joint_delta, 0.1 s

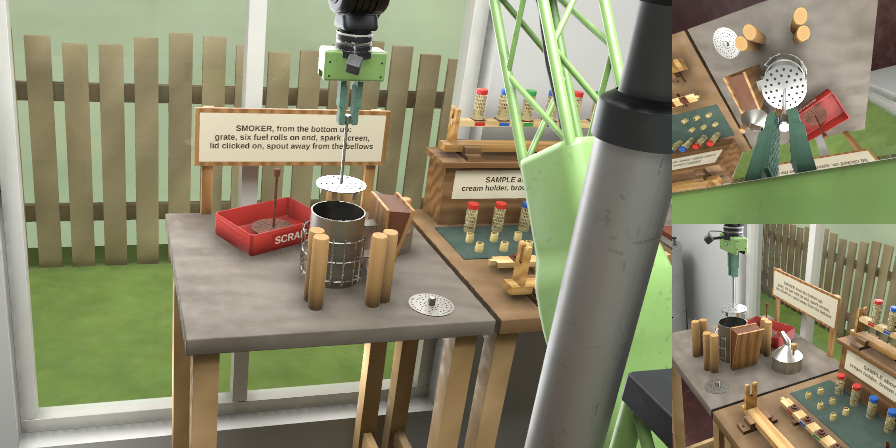R joints -7 29 89 0 63 7, 856 103 306, 0 -1 -100, -1 100 -1, 13. Torso joints 575. Base. Camera -446 497 681, 88 -27 -39, -25 -96 9

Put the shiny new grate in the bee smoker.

R500501507500492500487
